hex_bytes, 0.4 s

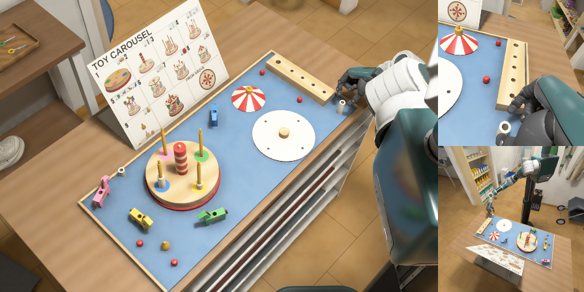R 400 1109 945, -31 93 -21, -54 1 84, 19, tips 15 23 124, 16 71 126, 6 43 74, -10 41 66, -22 39 59. Base. Camera 1193, 1 83 56, 100 -1 0

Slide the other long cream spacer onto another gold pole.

7598069787F67F77DFCDA800800800800800800800800800800800800800800800800800800
